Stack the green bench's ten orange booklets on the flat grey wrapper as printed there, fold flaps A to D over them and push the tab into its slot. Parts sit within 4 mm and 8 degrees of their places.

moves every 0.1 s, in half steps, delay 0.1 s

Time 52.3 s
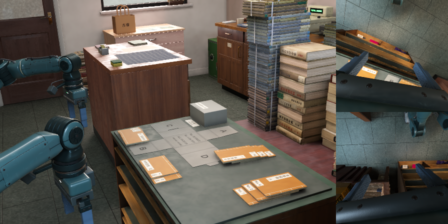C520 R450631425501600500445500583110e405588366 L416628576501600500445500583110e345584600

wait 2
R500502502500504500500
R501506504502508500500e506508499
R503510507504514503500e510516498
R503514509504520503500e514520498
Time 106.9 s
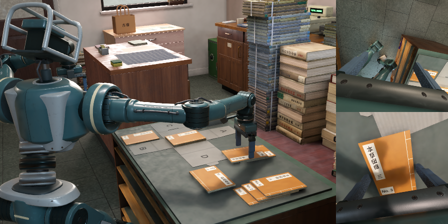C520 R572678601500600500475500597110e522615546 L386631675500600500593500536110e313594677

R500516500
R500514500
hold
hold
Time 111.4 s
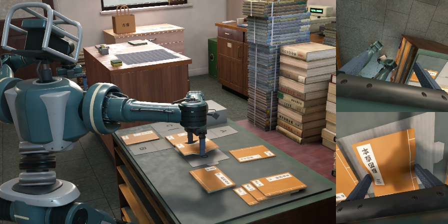C520 R525678611500600500537500407103e519611538 L386631675500600500593500536110e313594677

R500518500
R500516500500502500507
hold
hold
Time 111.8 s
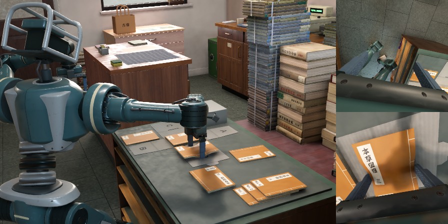C520 R525681612500600500536500407110e519612538 L386631675500600500593500536110e313594677

hold
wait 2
R500488500
R504474499
R527464494
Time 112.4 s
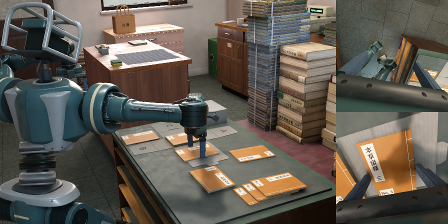C520 R525679611500600500536500407110e519611538 L386631675500600500593500536110e313594677

R558466489500504500500
R585480485500506500500
R602494484500508500500
R610502483500508500500
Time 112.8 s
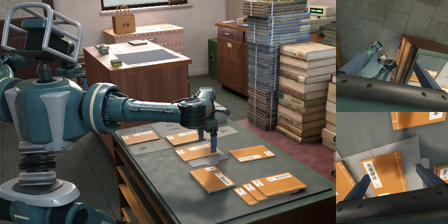C520 R542674608500600500532500405110e519611537 L386631675500600500593500536110e313594677

R612504481500508498500
R613504479500510498500
R610504481500510498500
R606506482500508498500
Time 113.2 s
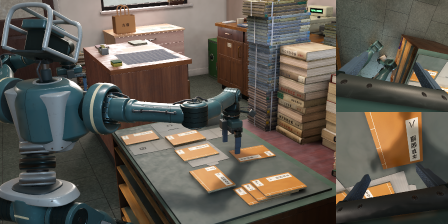C520 R565674604499600500525501403110e521614544 L386631675500600500593500536110e313594677

R593506486498506498500
R566510490498504498500
R537514494
R516510499500502498500
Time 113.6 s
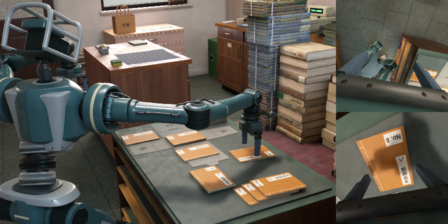C520 R580677601500600500522500403110e523619553 L386631675500600500593500536110e313594677

hold
hold
hold
R499504504500496500500
R499506508500492500500
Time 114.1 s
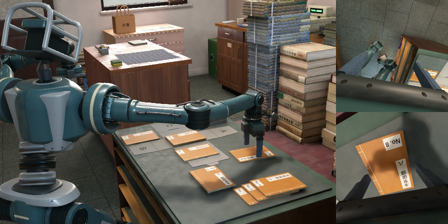C520 R580677601500600500522500402110e523619553 L386631675500600500593500536110e313594677

R498508510500492500500
R498508510500492500500
hold
hold
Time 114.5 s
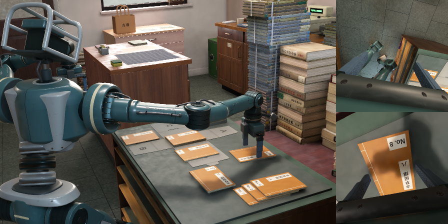C520 R580679603500600500528500404110e523620555 L386631675500600500593500536110e313594677

hold
hold
R500508500
R498514498
R498516498
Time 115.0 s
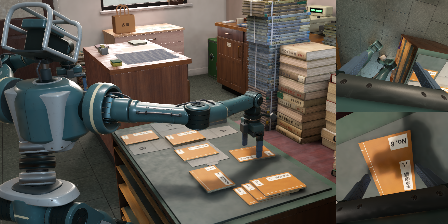C520 R580680603500600500528500404110e523620555 L386631675500600500593500536110e313594677

R500512500
hold
R500504500
R500500498500500500492
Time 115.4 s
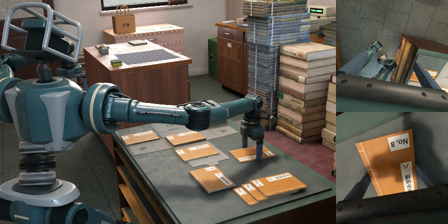C520 R580682603500600500528500404110e523620555 L386631675500600500593500536110e313594677

R500500500
hold
hold
hold
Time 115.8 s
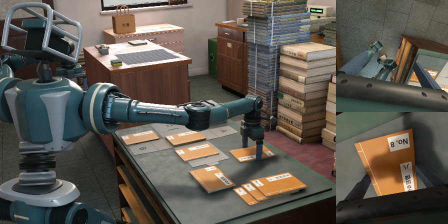C520 R580682603500600500528500404103e523620555 L386631675500600500593500536110e313594677

hold
R500488500
R498474500500498500500
R487464508500482500500
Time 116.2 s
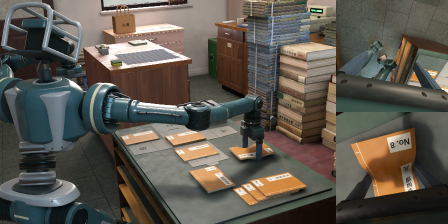C520 R580681603500600500528500404103e523620554 L386631675500600500593500536110e313594677

R475464516500464500500
R463476527500446500500
R455488529500436500500
R451494531500432502500
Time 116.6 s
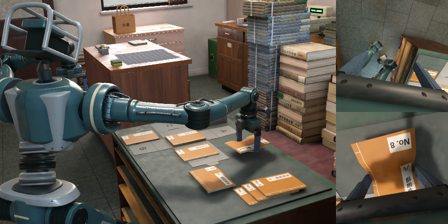C520 R574674607500600500556500417103e523618552 L386631675500600500593500536110e313594677

R451496531500432502500
R450498533500432500500
R452496533500432500500
R453496531500432502500
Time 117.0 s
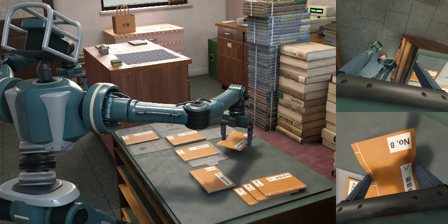C520 R563674614501600500589499455103e523618551 L386631675500600500593500536110e313594677

R452496533502432502500
R452498533502432500500
R452498533500432500500e503498509
R451498531500432500500e502496510
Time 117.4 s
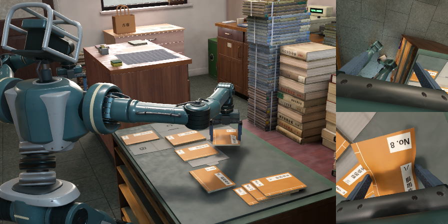C520 R553673621500600500600500505103e523618553 L386631675500600500593500536110e313594677

R453498531500432502500
R453500531500432502500
R452500533500432500500
R453500531500434500500
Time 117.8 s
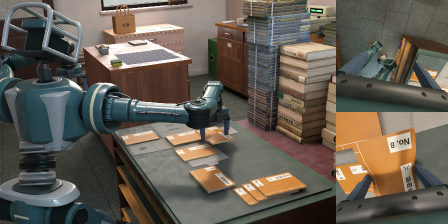C520 R543673628500600500585500553103e523619556 L386631675500600500593500536110e313594677

R451500531500432502500
R453498531500432502500
R452498533502432500500
R452500533502432500500
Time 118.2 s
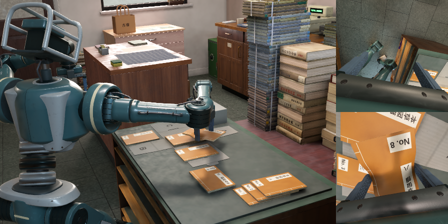C520 R532673635500600500548500588103e524621561 L386631675500600500593500536110e313594677

R452500533500432500500
R453498531500432500500
R453500531500434500500
R457502530500438500500
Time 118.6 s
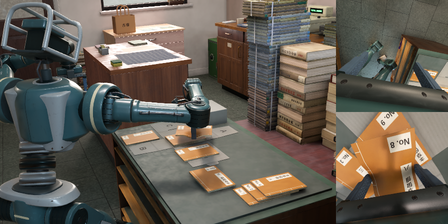C520 R522672642500600500499500600103e524623568 L386631675500600500593500536110e313594677

R462504524500446500500e498502526
R473508516500462502500e499498518
R484512510500478502500
R493508505
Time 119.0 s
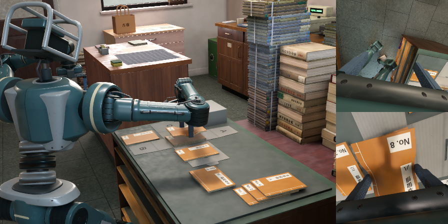C520 R515674647500600500465500594103e523624573 L386631675500600500593500536110e313594677

R498502502500498500500
hold
hold
R500508500
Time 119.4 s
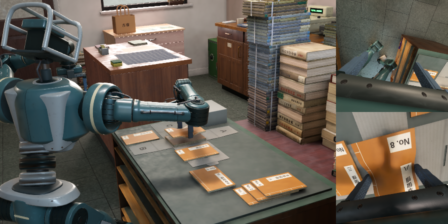C520 R514675647500600500462500593103e523624573 L386631675500600500593500536110e313594677

R500516500
R500518500
R500514500500498500507
R500508500
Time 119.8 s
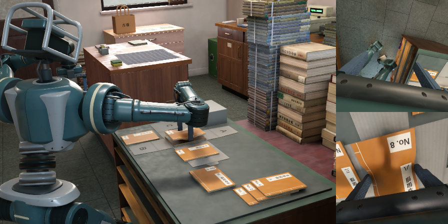C520 R514678647500600500462500592107e523625573 L386631675500600500593500536110e313594677

hold
hold
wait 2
R500486500
R505474495500504500500
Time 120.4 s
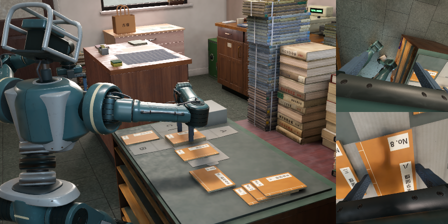C520 R514678647500600500462500592110e523624573 L386631675500600500593500536110e313594677

R518466475500522498500
R534470451500542500500
R550482429500560500500
R555496418500568500500
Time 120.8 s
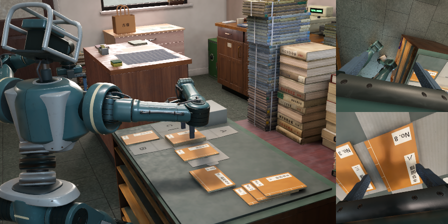C520 R519672640500600500482500598110e524621563 L386631675500600500593500536110e313594677

R558500414500572500500
R560500414500572500500
R560500412500572500500
R558502414500572500500
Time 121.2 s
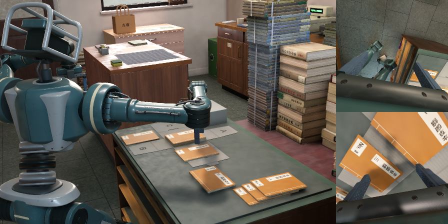C520 R532671621500600500535500594110e521614545 L386631675500600500593500536110e313594677

R560502414498572500500
R560502414498572500500
R560500414500572500500
R558500412500572500500e475482452
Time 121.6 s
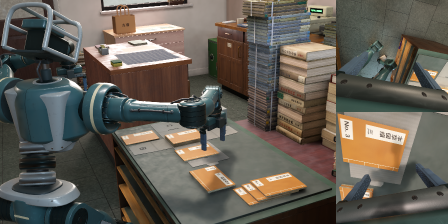C520 R545672602500600500579500562110e516608532 L386631675500600500593500536110e313594677

R558500414500572500500
R560502414500572500500
R560502414498572500500
R560500414498572500500
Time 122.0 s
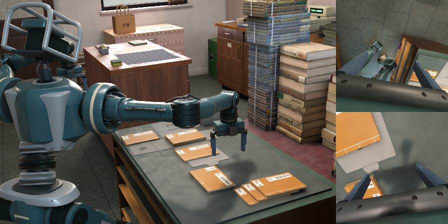C520 R558672583500600500599500512110e512605525 L386631675500600500593500536110e313594677

R560500414500572500500
R560502412500572500500
R560502412498572500500
R560500414498572498500
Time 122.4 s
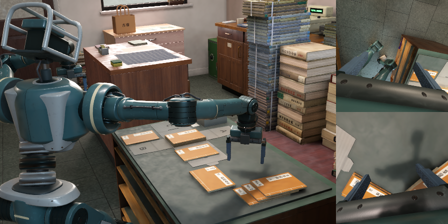C520 R571672565499600501591501459110e510603523 L386631675500600500593500536110e313594677

R560500414498572498500e507512507
R558500416498570500500
R555502422500566500500
R550504429498560500500
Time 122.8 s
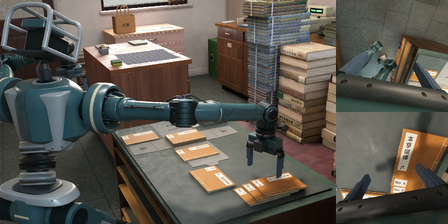C520 R583672546499600500557501418110e513606526 L386631675500600500593500536110e313594677

R536508449498542500500
R521512471498524498500
R510510487
hold
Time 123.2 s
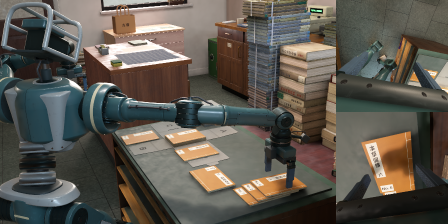C520 R590674537500600500532500405110e516609531 L386631675500600500593500536110e313594677

R500500500500500500500
hold
R500500500
R497508504
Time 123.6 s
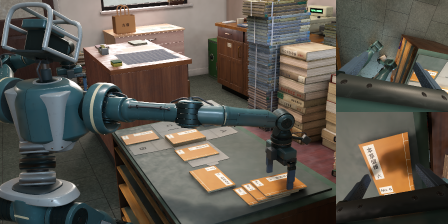C520 R590674536500600500532500405110e516609531 L386631675500600500593500536110e313594677

R495514505
R495516503
R498516502
R500514502
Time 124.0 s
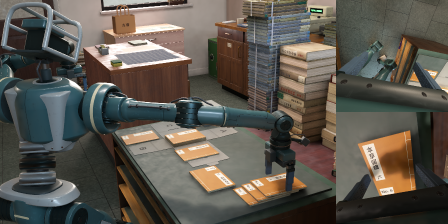C520 R589677537500600500532500405110e516609531 L386631675500600500593500536110e313594677

R502510502
R500506500
hold
hold
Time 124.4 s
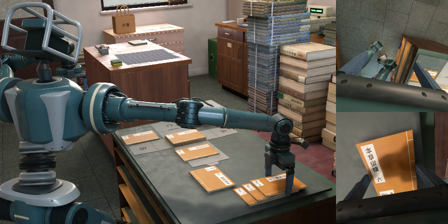C520 R589679537500600500532500405110e516609531 L386631675500600500593500536110e313594677

R500500500500500500492
hold
hold
hold
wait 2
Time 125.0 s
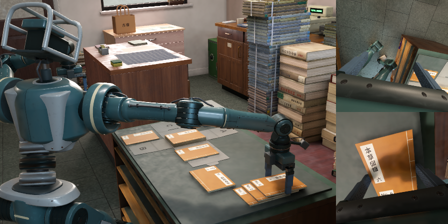C520 R589679537500600500532500405107e516609531 L386631675500600500593500536110e313594677

hold
hold
R500488500
R497476504
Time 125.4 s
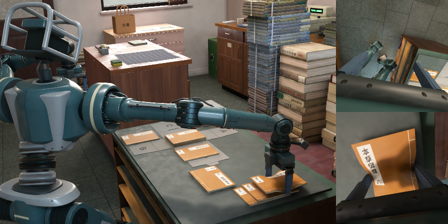C520 R589678538500600500532500405103e516609531 L386631675500600500593500536110e313594677

R486468522
R474468547
R463480569500498500500
R454496586500496500500e489490482
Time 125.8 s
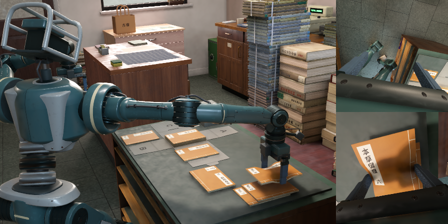C520 R584672547500600500532500405103e513605527 L386631675500600500593500536110e313594677

R449504593500496500500e494496489
R449504591500496500500e499502496
R455510582502496502500e503504505
R463518569502496502500
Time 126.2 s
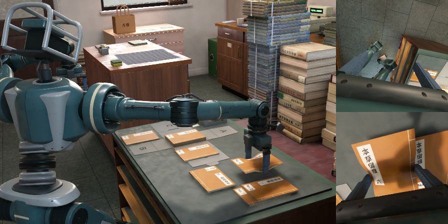C520 R574673566500600500535500406103e512605525 L386631675500600500593500536110e313594677

R477524543
R489524519
R497516504
R500506502
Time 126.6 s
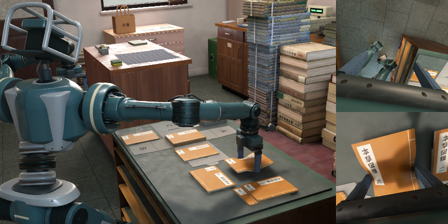C520 R571678572500600500536500407103e513606527 L386631675500600500593500536110e313594677

hold
hold
R500508500
R500516498
R500518498
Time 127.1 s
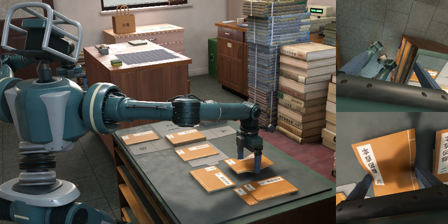C520 R571679572500600500536500407103e513606527 L386631675500600500593500536110e313594677

R500514500500498500507
R500508500
hold
R500500500
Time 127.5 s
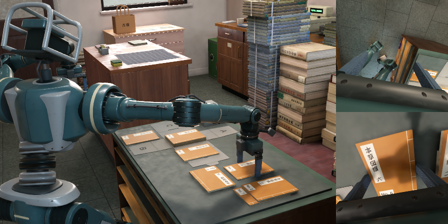C520 R571682571500600500537500407110e514606528 L386631675500600500593500536110e313594677

hold
hold
R500488500
R501476496
R505464479500502500500
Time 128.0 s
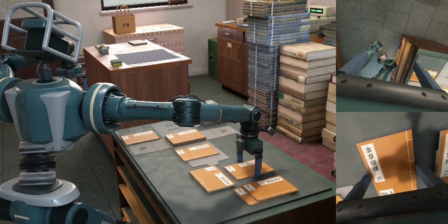C520 R571679571500600500537500407110e513606527 L386631675500600500593500536110e313594677

R513462457
R521474428
R526490409500502500500
R528498401
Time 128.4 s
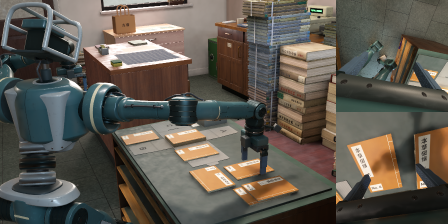C520 R575674557500600500536500407110e510603523 L386631675500600500593500536110e313594677

R530500401
R528500409e493508491
R523502421500502500500
R515508446
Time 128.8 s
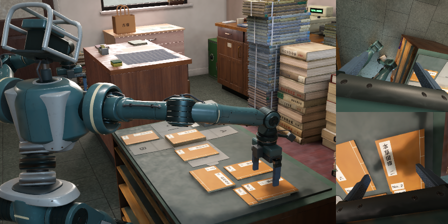C520 R581674538500600501535501406110e509604521 L386631675500600500593500536110e313594677

R509512471
R506508491
hold
R500500500
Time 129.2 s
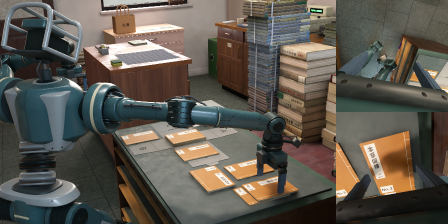C520 R582676534500600500535501406110e510605522 L386631675500600500593500536110e313594677

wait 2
R498508500
R498514502
R500516502
R500516502
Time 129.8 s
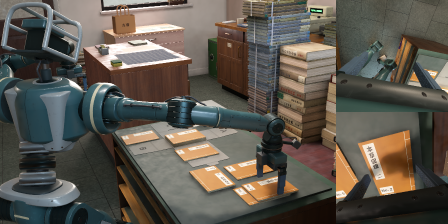C520 R582677534500600500535500406110e510605522 L386631675500600500593500536110e313594677

R500514502
R500512502
hold
hold
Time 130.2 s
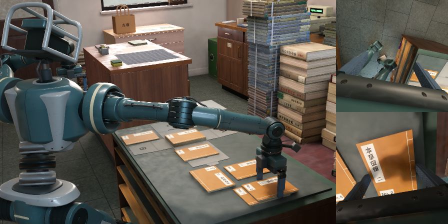C520 R581680534500600500535500406110e510605523 L386631675500600500593500536110e313594677

hold
R500500500500500500492
hold
hold
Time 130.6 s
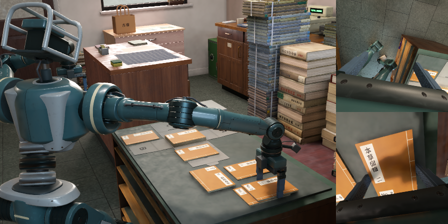C520 R581680534500600500535500406108e510605523 L386631675500600500593500536110e313594677

hold
hold
hold
R500486500
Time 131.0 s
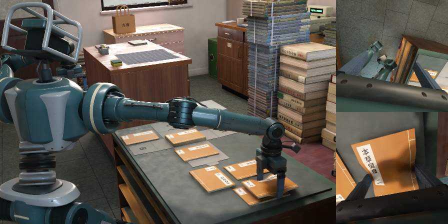C520 R581680534500600500535500406103e510605523 L386631675500600500593500536110e313594677

R499474504
R498466528
R497466558
R495478584
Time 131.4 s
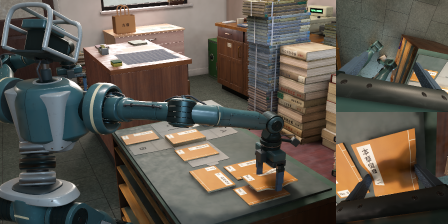C520 R581674540500600500535500406103e510604523 L386631675500600500593500536110e313594677

R494492602
R493500610500498500500
R493502610
R493502608
